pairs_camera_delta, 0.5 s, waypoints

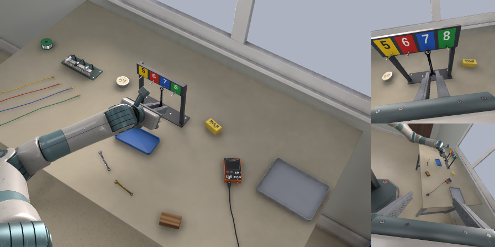R 259 352 921, -40 -11 91, 73 -64 24, 128. L -83 -52 1550, 40 -15 90, 84 45 -30, 17. Camera 1257, 6 -63 -78

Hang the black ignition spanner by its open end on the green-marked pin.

R: position x=+0 y=+0 z=+0 rotation rx=+0.1 ry=+0.1 rz=+0.0 | L: position x=+3 y=+22 z=-22 rotation rx=-0.4 ry=-0.3 rz=+0.2 grip=-16
